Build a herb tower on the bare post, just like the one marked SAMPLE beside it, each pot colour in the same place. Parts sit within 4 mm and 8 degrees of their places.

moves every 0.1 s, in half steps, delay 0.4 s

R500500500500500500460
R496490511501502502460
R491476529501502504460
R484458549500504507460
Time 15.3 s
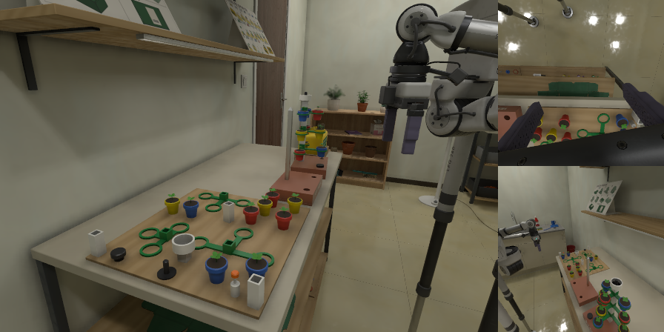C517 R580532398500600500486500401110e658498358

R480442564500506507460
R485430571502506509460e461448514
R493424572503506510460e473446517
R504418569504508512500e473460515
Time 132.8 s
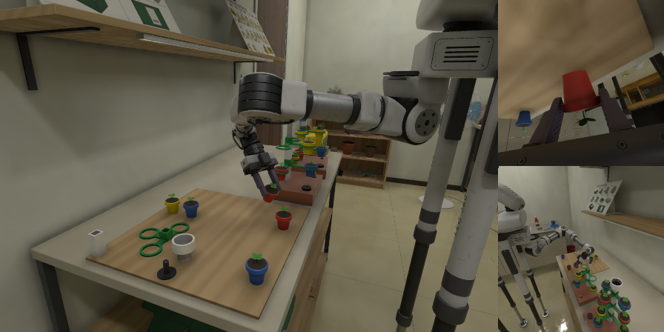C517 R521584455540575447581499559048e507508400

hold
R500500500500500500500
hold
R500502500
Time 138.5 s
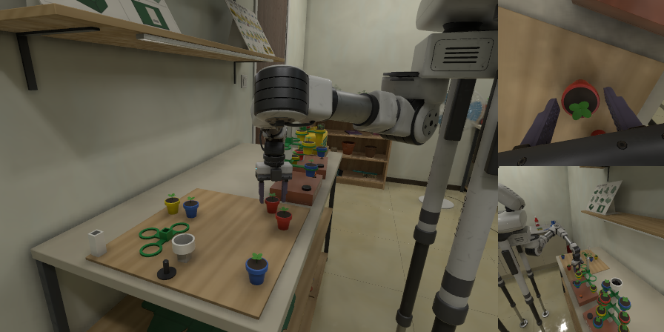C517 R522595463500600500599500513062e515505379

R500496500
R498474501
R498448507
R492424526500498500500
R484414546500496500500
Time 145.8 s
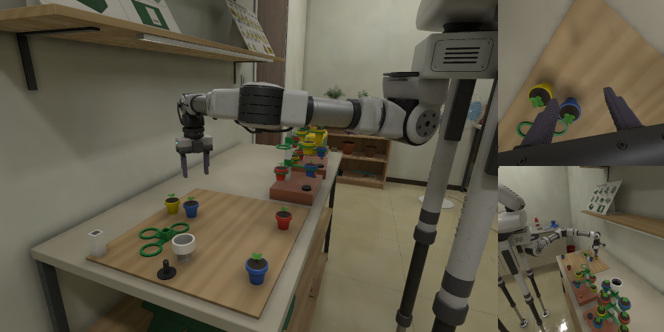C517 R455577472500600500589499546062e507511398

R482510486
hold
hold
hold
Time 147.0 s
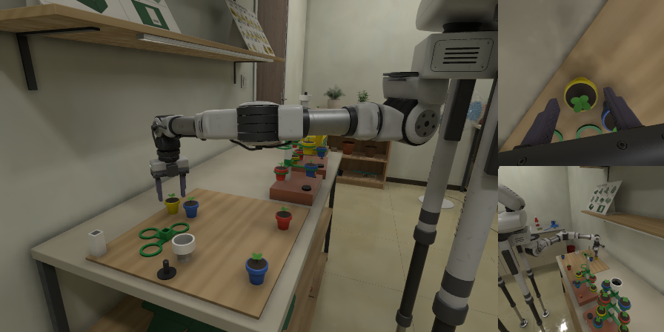C517 R439593461500600500588500547062e506522401

R500500500500500500485
hold
hold
hold
hold
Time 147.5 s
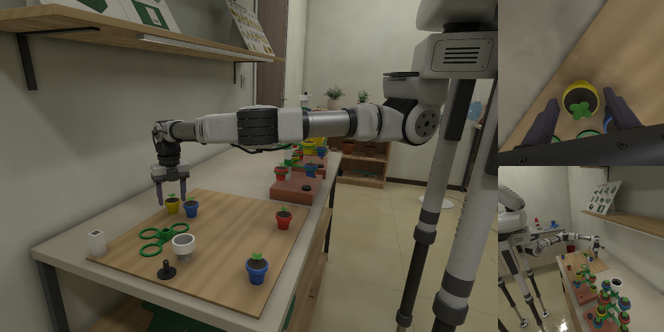C517 R439595461500600500588500547062e506523401

hold
R500496500
R501474502
R506446505
R529428516500502500500
R557426530
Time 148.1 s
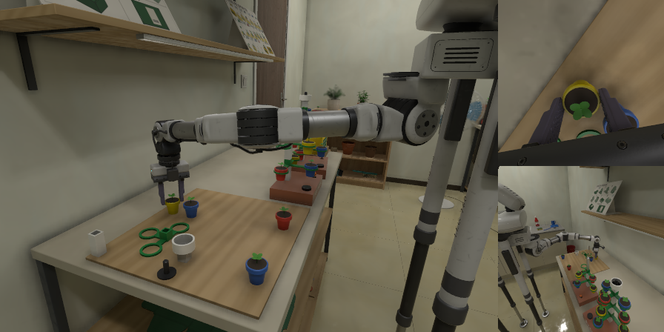C517 R439595461500600500588500547049e506522401

R577430540500502500500
R585434544500502500500
R589438546e508466484
R590440545499504498500
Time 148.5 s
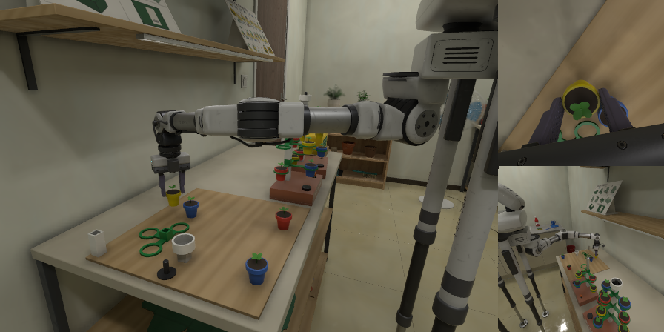C517 R443584463499600500588500547049e507515398

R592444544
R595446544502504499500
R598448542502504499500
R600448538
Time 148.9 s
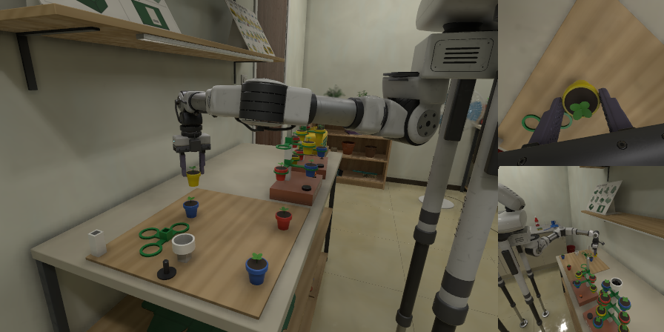C517 R458572471499600500589501546049e508509395

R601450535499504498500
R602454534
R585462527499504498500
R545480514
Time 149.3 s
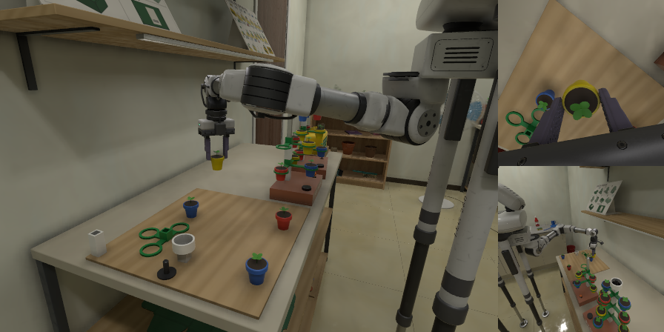C517 R480560480499600500590501543048e510500394

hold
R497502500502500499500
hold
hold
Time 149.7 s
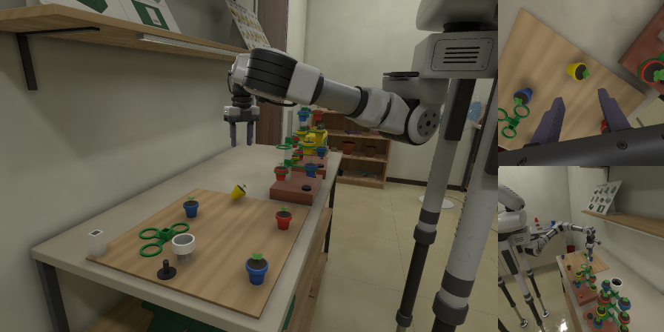C517 R497552485499600500591501541047e511495396

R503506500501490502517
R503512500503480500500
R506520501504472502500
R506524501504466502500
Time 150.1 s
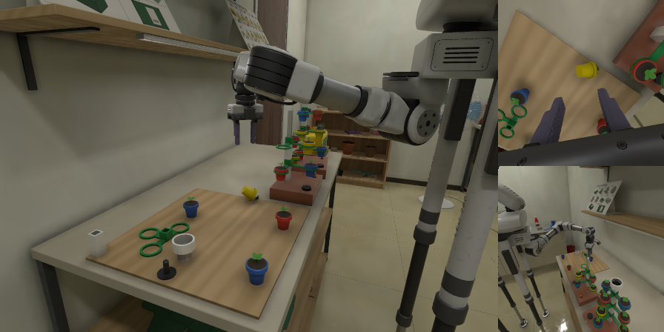C517 R498551486500600500591500540047e511495396

R507526502505462504500
R506528501505460504500
R506530501505462504500
R507532500504462505500
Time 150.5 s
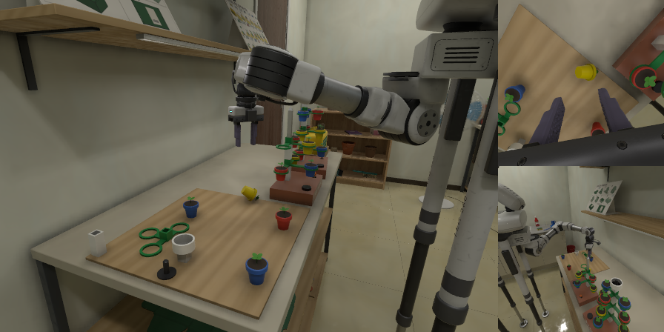C517 R499554486498600502585500553062e511495395

R507534500504462505500
R507536500504460505500
R507538500504460505500
R507538500504462505500
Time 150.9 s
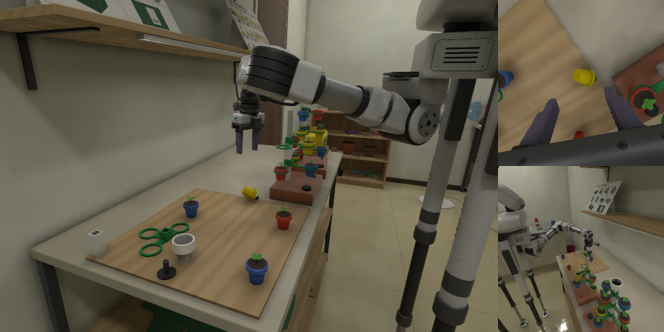C517 R500559486496600504569500572064e512495394

R506540498502462506500
R506540498502460506500
R509542498502460506500
R508542497502462506500
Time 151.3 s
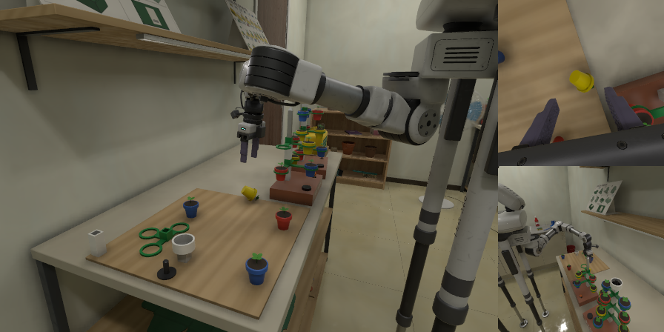C517 R502566486491599505547500588064e511495394

R508542497501462504500
R506542498501462504500
R504538499499468506500
R503530498499476506500
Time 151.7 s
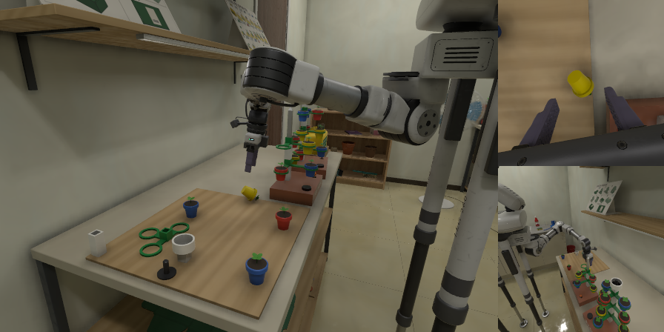C517 R503575486486599503521500598064e511496396

R502516499
R502506499500496500500
R500500500
hold
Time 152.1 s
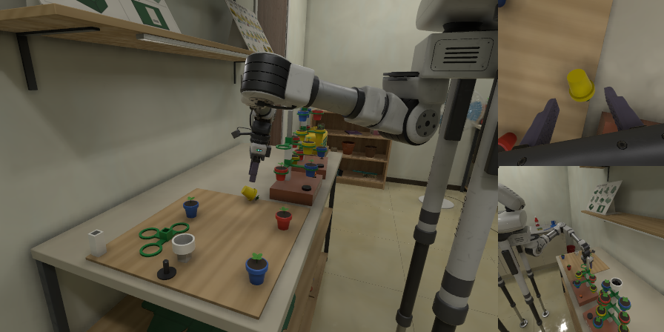C517 R504583485482598499495500600064e509498399

R500504500
R500522500
R500544500498500501500
R499558498
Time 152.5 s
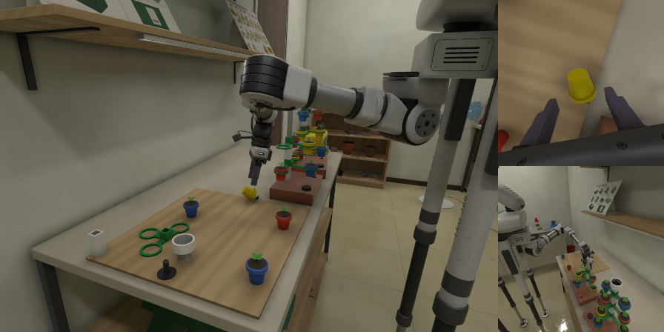C517 R505585485481598498490500599064e509499401

R499558498
R500548500
R501534502
R500518500
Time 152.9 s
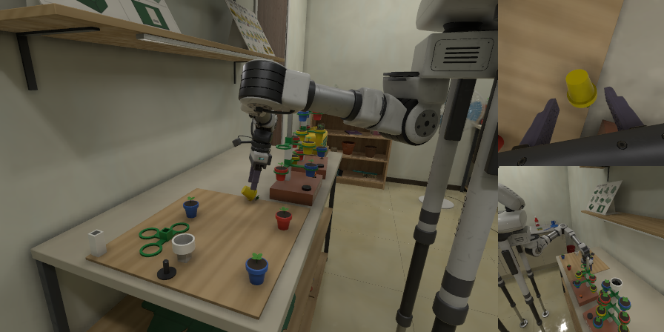C517 R505591485481598497490501599064e508501402

hold
hold
hold
R500500500500500500481
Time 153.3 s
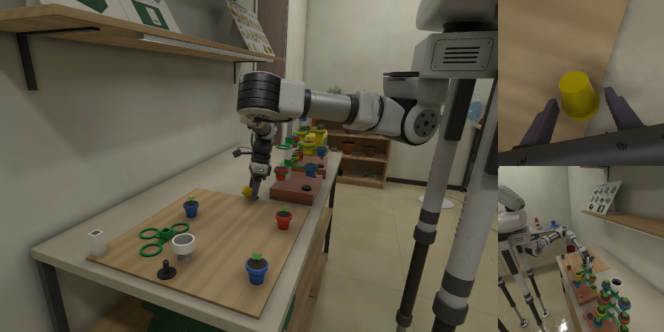C517 R505600485481598497490501599064e507507404

hold
hold
hold
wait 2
R500496500
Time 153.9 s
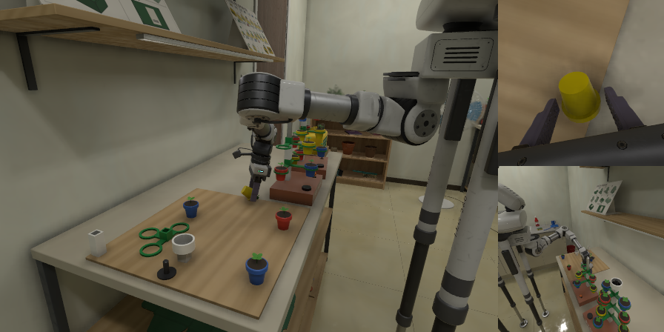C517 R505600485481598497490501599061e507508404

R500472500
R500448500502500499500
R501438494502502486500
R501444492504504472500
R499460488504506462500
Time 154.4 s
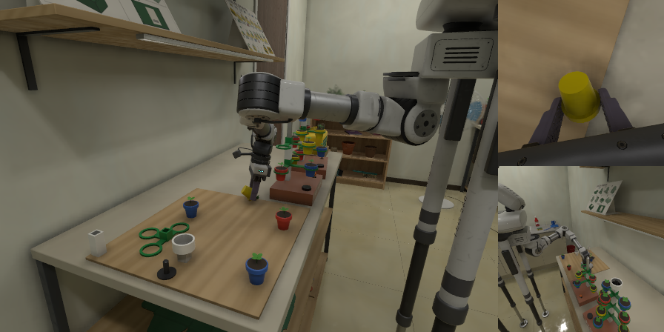C517 R505600485481598497490501599049e507508404

R497476485503508460500
R496488481503508460500
R495492479503508460500
R493496478500506460500
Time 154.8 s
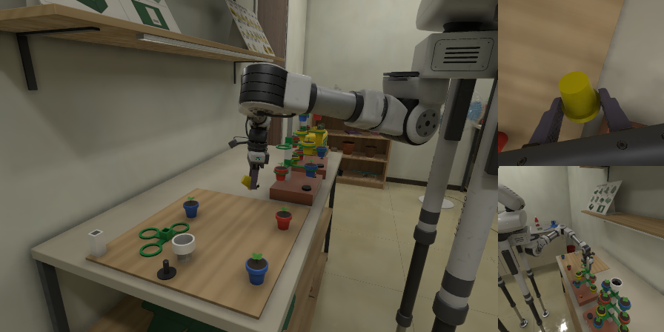C517 R505588484493600500491500600049e508503399

R489500476500506460500
R487506472500506460500
R483510467501508462500
R483516463499508461500
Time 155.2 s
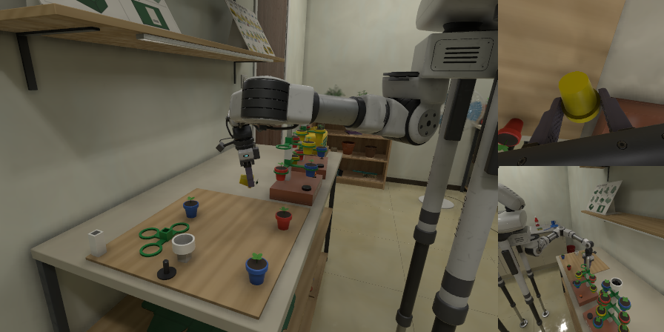C517 R504585480521598501497500600049e509509393

R480520463498506464500
R481526467499506468500
R485526473499504476500
R492518486498504487500
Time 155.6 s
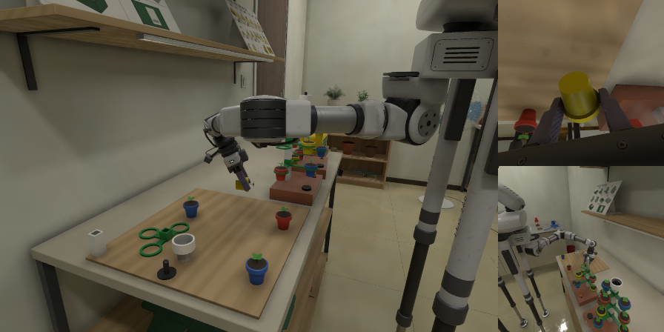C517 R501586474547588500502499600049e508517392

R496506495
hold
hold
R500518497
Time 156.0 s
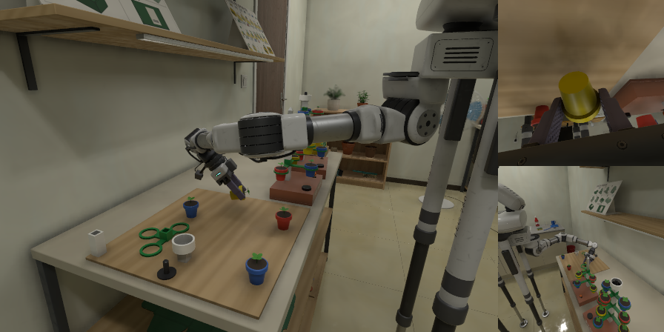C517 R497591468564576497505499600049e508526395

R500536497
R502540499
R500528500500498503500
R498514501
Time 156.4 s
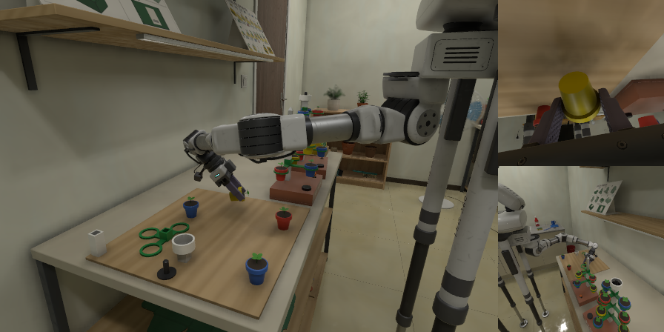C517 R497592468564576496506500600049e507527396

hold
hold
R500500500
R500500500500500500515
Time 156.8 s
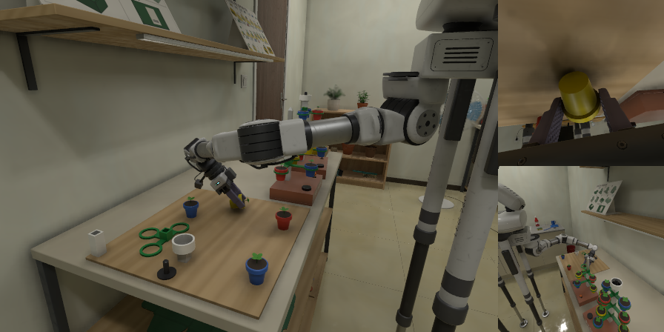C517 R497599467564577497505500600049e508530396

hold
hold
hold
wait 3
R499500498502500509500
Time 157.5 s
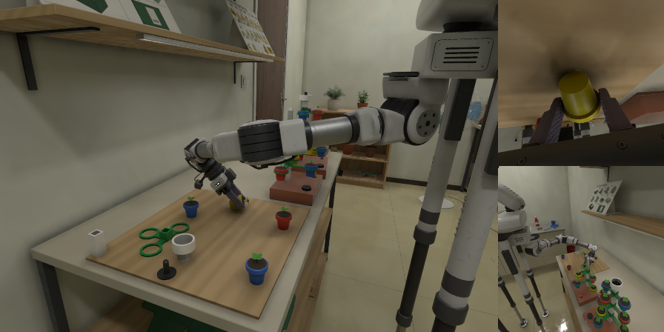C517 R497599468564577497505500600052e508530396

R497498500501500519500
R496494501501500529500
R496492501502500536500e508470467
R494492499503500540500e510464463
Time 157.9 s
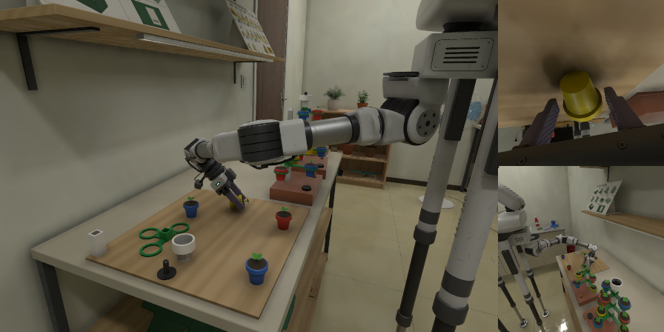C517 R497599468563577497505500600064e508530396

R494492499503500540500e509464466
R497494500501500539500e510460473
R498492501501500539500
R500494500503500540500
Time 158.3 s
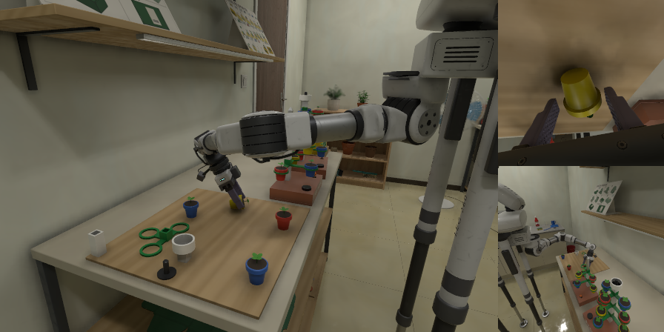C517 R496598467546589498505500600064e509525391

R500490500503500540500
R503494500501500539500
R503494500501500539500
R503496500503500540500
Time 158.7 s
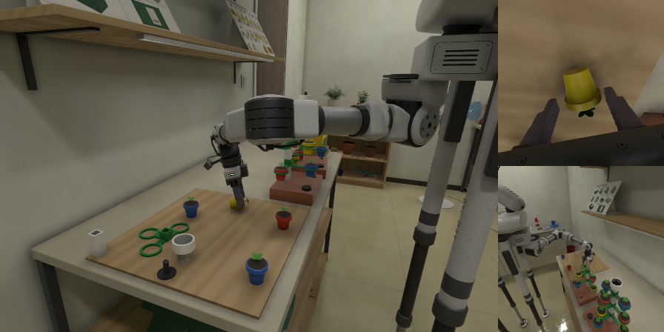C517 R496597467519598499505500600064e511517385

R504494499503500540500e504480495
R506496501501500539500
R507498500501500539500
R507502500501500539500
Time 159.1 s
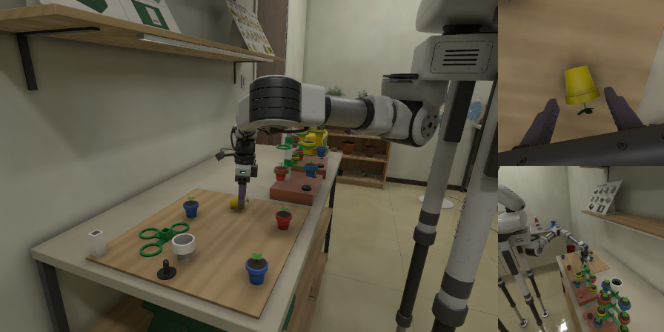C517 R496595468491600500505500600064e513509382

R504500499503500540500
R504500499503500540500
R504500499501500539500
R506502501501500539500
